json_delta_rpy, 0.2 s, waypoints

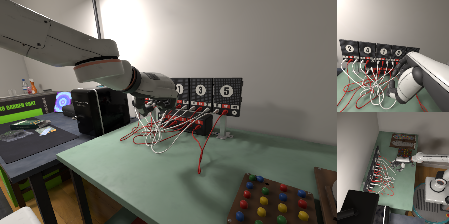R 546 -20 949, 43 37 -82, 88 -36 30, 4, tips 25 49 154, 25 86 157, 9 62 105, -14 57 93, -30 55 85. Base. Camera 131 -386 1097, 77 58 -28, 59 -81 -6

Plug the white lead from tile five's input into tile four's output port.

{"arm": {"position": {"x": -13.6, "y": -17.7, "z": -12.2}, "rotation": {"roll": -1.6, "pitch": 6.1, "yaw": 10.4}, "thumb": {"thumb_x": 0.1, "thumb_y": -0.6, "thumb_z": -0.1}, "index": {"index_x": 0.4, "index_y": -0.4, "index_z": -0.3}, "middle": {"middle_x": -0.3, "middle_y": 0.2, "middle_z": 0.0}, "ring": {"ring_x": 0.0, "ring_y": 0.1, "ring_z": -0.7}, "little": {"little_x": 0.6, "little_y": 0.2, "little_z": -0.6}}}
